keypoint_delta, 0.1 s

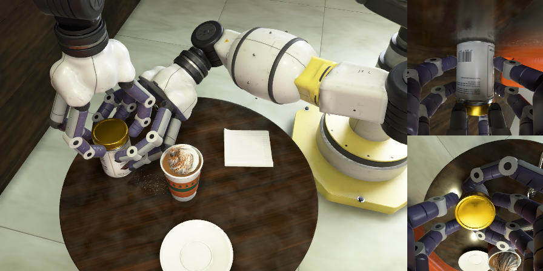R -207 627 547, 0 100 0, 77 0 64, 61, tips 30 -43 228, 29 43 227, -29 42 226, -29 -43 228. L -202 683 554, -67 41 -62, 68 0 -73, 68, tips 29 47 234, 29 -47 234, -29 -47 234, -29 47 235. Camera 1228, 0 76 65, 100 0 0

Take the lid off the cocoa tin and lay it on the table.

R500499499511500510489500490t500512497i500481495m500482495r500517496 L500500500490499512510499490t500490498i500517497m500515497r500484497
